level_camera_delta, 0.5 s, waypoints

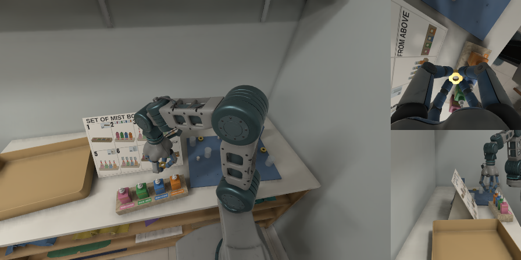R -140 575 382, 1 100 0, -16 0 -99, 24, tips 0 -21 156, 21 0 157, 0 22 157, -22 0 157. Base. Camera 719, 0 70 72, 100 0 0

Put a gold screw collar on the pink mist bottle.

R350462401499434500485t500511494i481500490m500481490r518500491 B500500500
